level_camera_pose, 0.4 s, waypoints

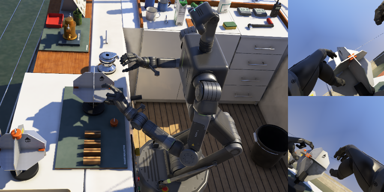R 23 1178 1446, -81 20 -55, -11 -98 -19, 40, tips 15 19 124, 21 74 125, 4 74 125, -13 75 122, -27 76 109. L -63 1187 1226, -90 19 39, 12 98 -18, 87, tips 16 3 124, 24 -96 125, 7 -100 125, -10 -40 66, -22 -39 60. Base. Camera 1359, 8 69 72, 99 -11 0
R506795611419520445489402481040t500500500i500500500m500500500r500500500l500500500 L484797556410519539512598482087t500500500i500500500m500500500r500500500l500500500 B500500500

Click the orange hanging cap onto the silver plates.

R506794611419520445489402481041 L500798548415536539528593475061t500487500i500512500m500513500
